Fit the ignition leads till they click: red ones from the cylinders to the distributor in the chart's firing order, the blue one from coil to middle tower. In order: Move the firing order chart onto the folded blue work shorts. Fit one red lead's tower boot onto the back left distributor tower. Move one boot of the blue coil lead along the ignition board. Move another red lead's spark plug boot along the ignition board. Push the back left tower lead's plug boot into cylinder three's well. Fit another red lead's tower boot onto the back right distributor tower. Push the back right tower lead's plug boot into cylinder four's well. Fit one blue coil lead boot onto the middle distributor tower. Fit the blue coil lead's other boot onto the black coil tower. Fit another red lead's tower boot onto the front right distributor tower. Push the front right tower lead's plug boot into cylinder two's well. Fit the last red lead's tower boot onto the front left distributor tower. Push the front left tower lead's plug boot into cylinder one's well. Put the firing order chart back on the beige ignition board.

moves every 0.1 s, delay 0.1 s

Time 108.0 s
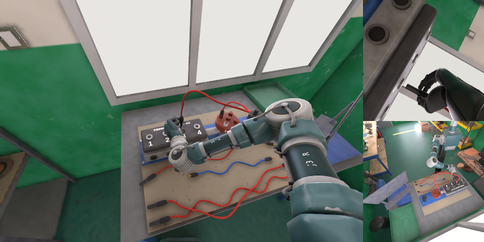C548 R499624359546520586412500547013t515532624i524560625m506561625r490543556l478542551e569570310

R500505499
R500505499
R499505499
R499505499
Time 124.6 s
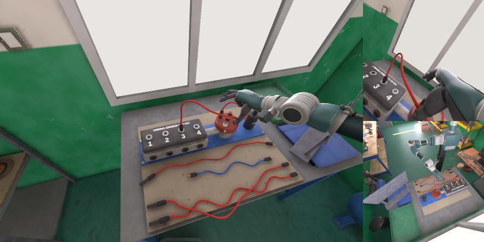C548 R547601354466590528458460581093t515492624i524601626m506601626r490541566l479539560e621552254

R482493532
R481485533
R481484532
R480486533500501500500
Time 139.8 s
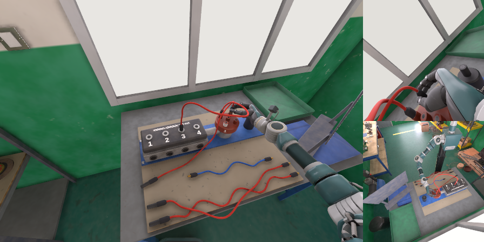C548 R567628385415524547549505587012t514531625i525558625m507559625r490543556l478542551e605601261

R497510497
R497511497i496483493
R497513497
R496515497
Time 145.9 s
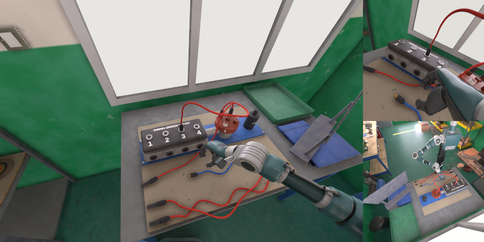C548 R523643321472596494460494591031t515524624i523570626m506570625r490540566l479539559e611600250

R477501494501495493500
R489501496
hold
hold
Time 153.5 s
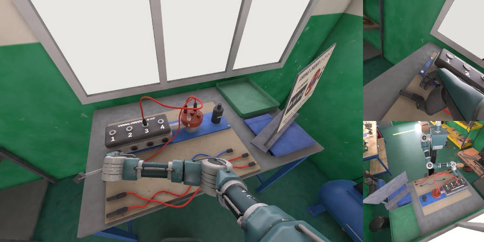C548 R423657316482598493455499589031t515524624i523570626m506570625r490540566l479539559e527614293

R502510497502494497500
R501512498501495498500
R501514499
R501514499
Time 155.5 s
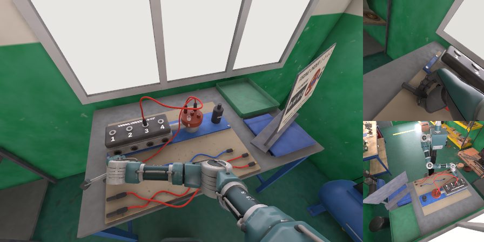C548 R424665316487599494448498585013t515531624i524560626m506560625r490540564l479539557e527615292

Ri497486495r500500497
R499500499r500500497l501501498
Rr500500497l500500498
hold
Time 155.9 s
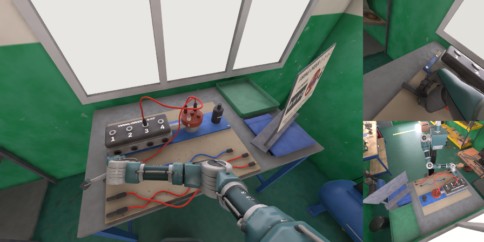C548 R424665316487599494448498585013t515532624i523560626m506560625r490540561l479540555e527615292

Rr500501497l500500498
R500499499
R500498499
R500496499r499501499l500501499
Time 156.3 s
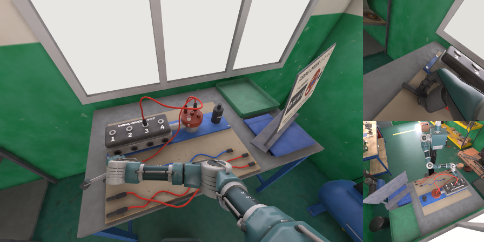C548 R424665316487599494448498585013t515532624i523560626m506560625r490541557l479540552e527615292

R500494499
R500487500
R500481500r500501499l500501499e501492508
R500478500504499498500
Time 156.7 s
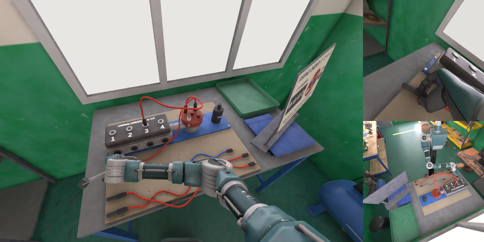C548 R424661316487599494448498585013t515532624i523560626m506560625r490541557l478541552e527614292

R500481499508497494500
R499481498512495491500
R499482498514494489500
R499481499516494489500
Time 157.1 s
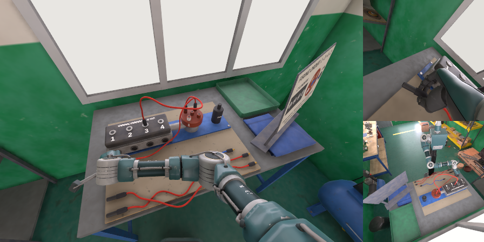C548 R424653316496600506443492582013t515532624i523560626m506560625r490542556l478542551e525610296

R500481499516494489500e487489504
R500482499516494489500e488495500
R500482499516494489500e488500496
R500482499515494489500e489504493
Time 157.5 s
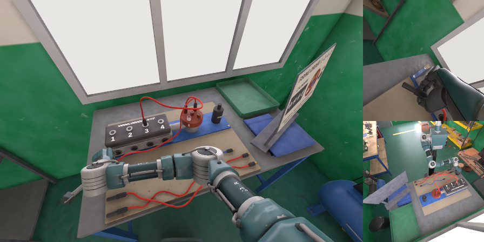C548 R425645317510595529434484574013t515532624i523560626m506560625r490542556l478542551e520605298

R500482499515494489500e490505492
R501483499516494489500e490503494
R501483499516494489500e491504494
R501483499516495489500e493506492
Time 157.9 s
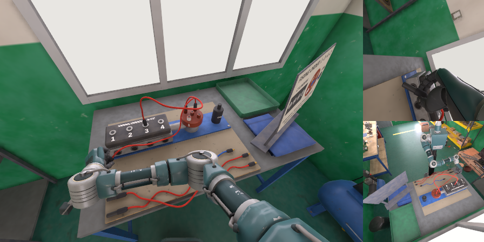C548 R425636318522582553424480562013t515532624i523560626m506560625r490542556l478542551e515607295

R501483499516495489500e494508491
R501484499516494488500e496509491
R501484500516494488500e498509491
R502483500516494489500e500509491
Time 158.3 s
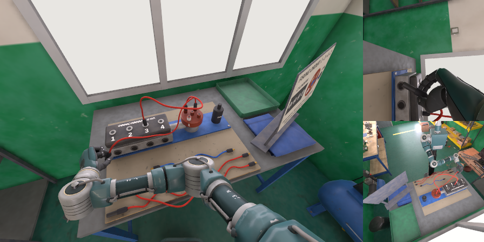C548 R426629319529563572416481551013t515532624i523560626m506560625r490542556l478542551e513611291

R502483500516494489500e501510491
R502484500515494489500e503510491
R502484500516494489500e504510492
R503485501516494489500e506510492
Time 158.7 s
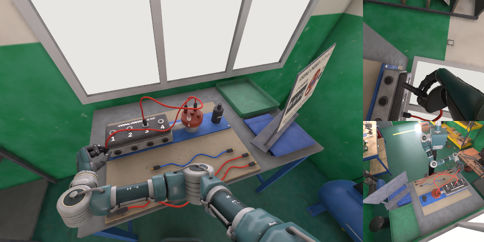C548 R426622320530544585410484540013t515532624i523560626m506560625r490542556l478542551e513614288

R503486501516494489500e508511492
R504486502516494489500e509507496
R505487502516494489500e511505499
R505488503516494489500e514507498
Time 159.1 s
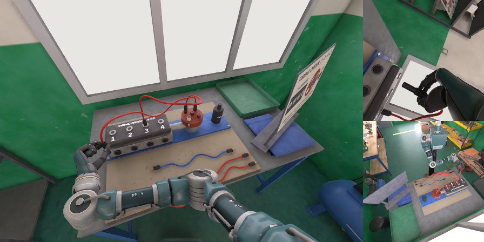C548 R427614322526515595404492528013t515532624i523560626m506560625r490542556l478542551e518619285

R506489504516494489500e515509497
R507490505516494489500e517503504
R508490505515494490500e519499507
R510488508511495492500e520495510
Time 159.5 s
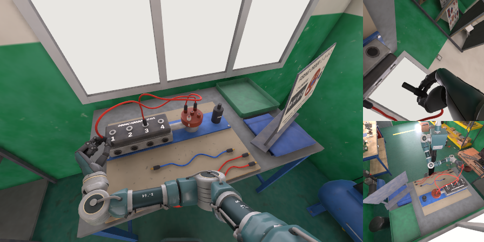C548 R429609324519492598402501520013t515532624i523560626m506560625r490542556l478542551e522620285

R513485512505496495500
R519483519495498499500
R526482524486499503500
R532485529482500506500
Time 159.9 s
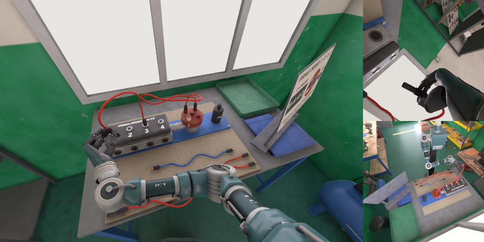C548 R436603330514491599401506515013t515532624i523560626m506560625r490542556l478542551e531618289

R535489533481500507500
R536493535481500507500
R536496536482500506500e534486512
R535501538486500504500
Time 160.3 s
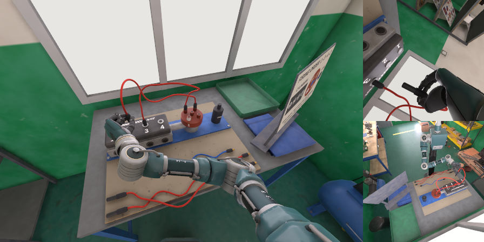C548 R450601344513520597401500514013t515532624i523560626m506560625r490542556l478542551e543615293

R534505541490500503500e532491503
R533510543493500502500e529494498
R531514542495500502500
R526517538
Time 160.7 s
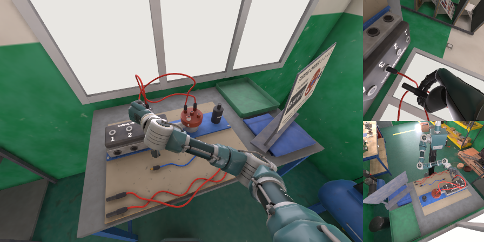C548 R464604362512534593401498514013t515532624i523560626m506560625r490542556l478542551e557611295

R520519533502500499500
R509520521508501497500
R500521508512500496500
R495521500510500497500
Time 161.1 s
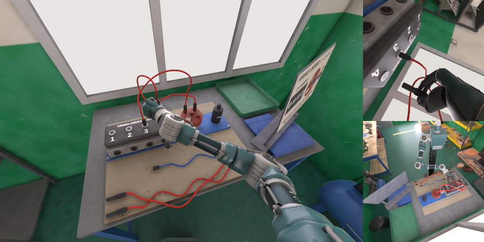C548 R471612374513528595401499514013t515532624i523560626m506560625r490542556l478542551e563610293

R497518499505500498500
R498511499
hold
R499500499
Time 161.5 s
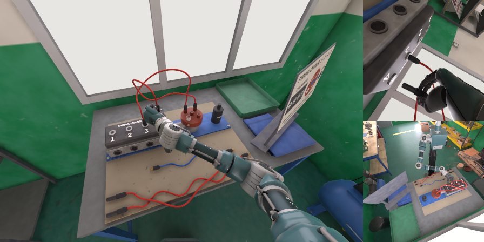C548 R471618374514521597401500514013t515532624i523560626m506560625r490542556l478542551e561616289

hold
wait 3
R498499499
hold
hold
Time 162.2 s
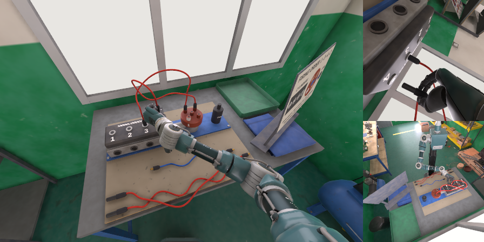C548 R471618374514521597401500514013t515532624i523560626m506560625r490542556l478542551e561616289

hold
R499507499
R499513499
R499511499
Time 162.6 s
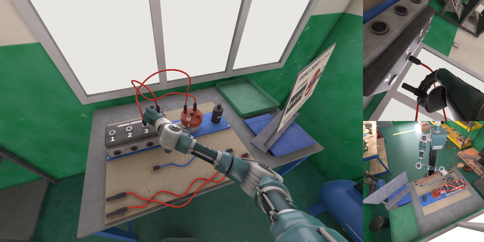C548 R471621374514521597401500514013t515532624i523560626m506560625r490542556l478542551e561617288

hold
hold
hold
hold
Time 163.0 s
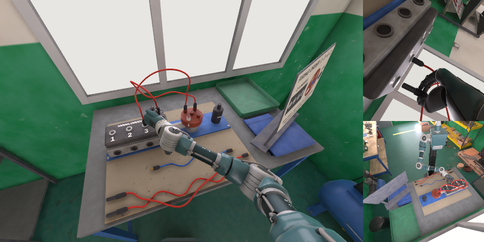C548 R471622374514521597401500514013t515532624i523560626m506560625r490542556l478542551e561617287

hold
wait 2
R501501496499500500500
R502502493498500500500
R502502492498500500500
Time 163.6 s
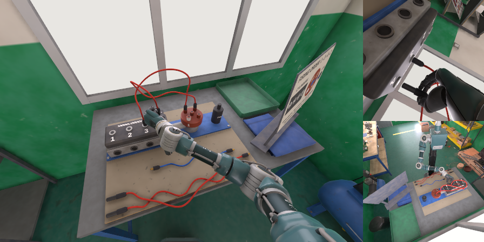C548 R471622373513522597401500514013t515532624i523560626m506560625r490542556l478542551e561617287

R501502493
R500503495499500500500
R499504498
R499504499
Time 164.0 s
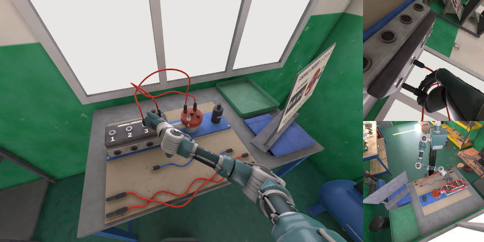C548 R472623371513524596401500514013t515532624i523560626m506560625r490542556l478542551e562618286

R499505499
R499505500499500500500i498485494m499489495r500501500
R499504501498500500500
R499504502496500500500
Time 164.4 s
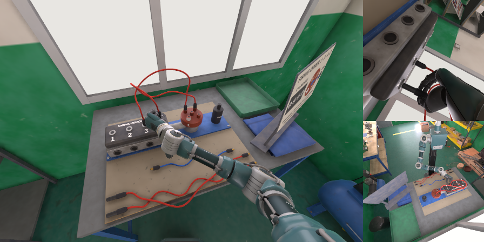C548 R472625372513525596401500514013t514532624i523560626m506560625r490543556l478542551e562618286

R499505502494500500500
R500505502494500500500
R500505501495501500500
hold
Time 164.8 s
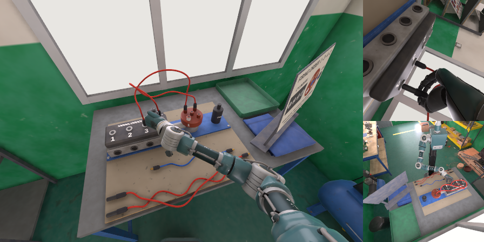C548 R472625373513531594401500513013t513532624i523559625m506560625r490543556l478542551e562616288

R500506499
Rt507527490
hold
R501505499
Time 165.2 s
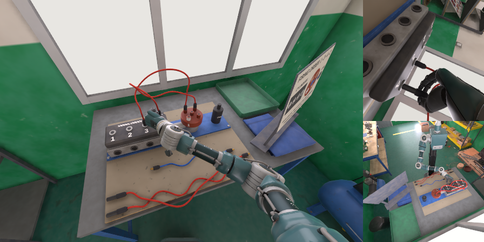C548 R471625373513532594401500514013t513532624i523559625m506560625r490543556l478542551e562616289

R501502499
R500498499
R500495499499500499500
R500492499
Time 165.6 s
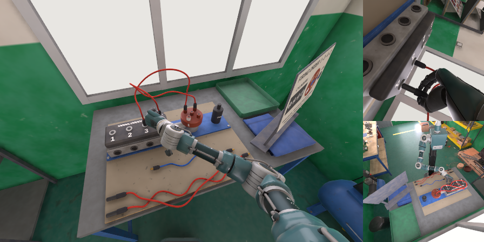C548 R472625373514532594401501514013t515532624i524559625m506560625r490543556l478542551e562616289

R499493499
hold
hold
hold
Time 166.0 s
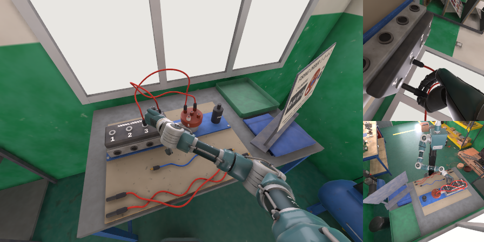C548 R472623373513533594401501514013t515532624i524559625m506560625r490543556l478542551e563614290

hold
R498500500
R497500502
R497501501
R498502500
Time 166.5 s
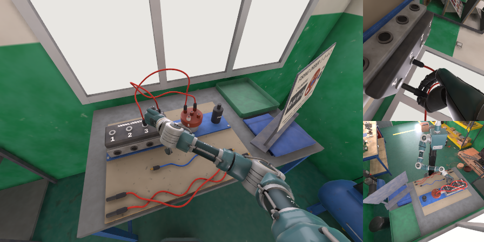C548 R471623373513533594401501514013t515532624i524559625m506560625r490543556l478542551e562614290

R499503499
R499504499
R499505499
R499505499
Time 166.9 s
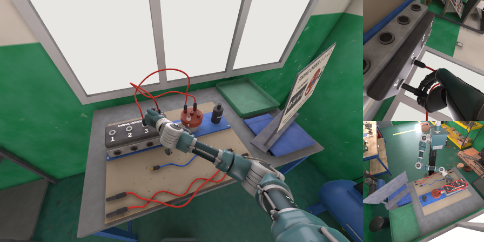C548 R471624373513533594401501514013t515532624i524559625m506560625r490543556l478542551e562615289

R499505499
R499504499500500501500
R499502499
hold
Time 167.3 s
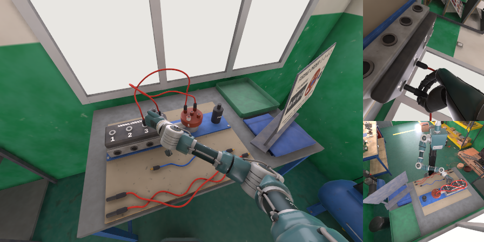C548 R471627373513533594401500514013t515532624i524559625m506560625r490543556l478542551e562616288

hold
hold
R499504499
R499508499t504520493i498489496m500493498
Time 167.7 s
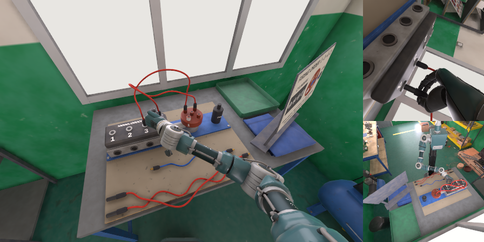C548 R471627373513533594401500514013t515532624i524559625m506560625r490543556l478542551e562616288

R499509499t504516496i499491497m500495499
R499508499t504512496i499493497m500497499
R500508500t504510497i499494498
R500506500t504508498i499496499m500498499
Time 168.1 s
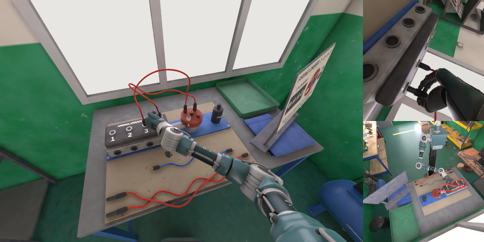C548 R471629374513532594401500514014t514531624i524559625m506560625r490543556l478542551e561617288

Rt504507498r500500501l501500501
Rt503506499i499497499m500499500r500499502l501499502
Rt503506499r500499503l501499503
Rt502505499r500499503
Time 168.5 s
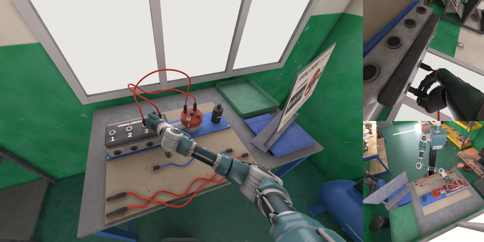C548 R471630373513532594401500514015t515530624i524559625m506560625r490542558l479541552e561618287

R500503500t503511498i500495499m500497499l500499502
R500506500t504521493i499490497m499492496
R500509500t506531488i498485495m499487494r500500499l500500499
R501513500t506532486i497485494m499487494r500501498
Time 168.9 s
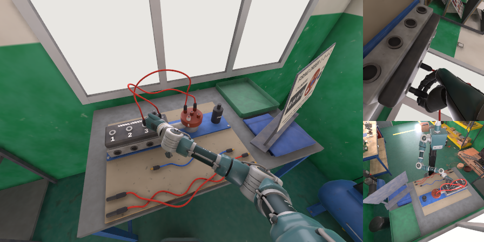C548 R471631374513532594401500514013t514531624i524559625m506559625r490541560l478540554e561618287

R501516500t507533486i497484494r500501497l500501498
R501519500l500501498
R501521500t506532487m500486493r499501498
R501522500e501503497
